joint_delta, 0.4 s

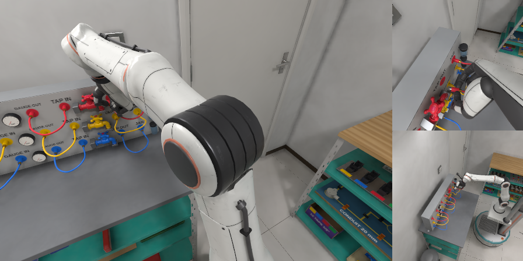R joints -19 12 78 -39 80 97, 706 187 227, 44 50 -75, 15 -86 -49, 0, tips 24 51 154, 27 79 157, 9 64 89, -15 61 79, -31 60 72. Torso joints 365. Base. Head -23 38. Camera 20 123 594, 72 -31 -62, -40 -92 0

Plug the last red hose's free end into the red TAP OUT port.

R537523469572510522500t502513495i501487493m500500500r500500500l501499501
